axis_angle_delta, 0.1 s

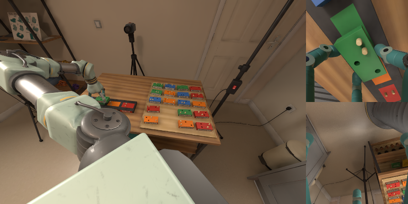R 312 -247 295, 0 0 -100, 0 100 0, 142, tips 0 -82 147, 71 41 147, -71 41 147. L 68 718 67, 0 0 -100, 68 73 0, 59, tips 0 40 146, 31 -19 146, -31 -18 147. Base. Head 55 45. Camera 69 68 576, 40 58 -71, 82 -57 0

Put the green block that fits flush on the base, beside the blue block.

right position: 0.0 0.0 0.0
left position: -2.2 2.2 -0.9; rotation: 0.35 0.65 -0.67 0.7; gripper: 4.4; thumb: 0.0 -0.6 -0.1; index: -0.1 0.4 0.0; middle: 0.1 0.4 -0.1
base: 0.0 0.0 0.0
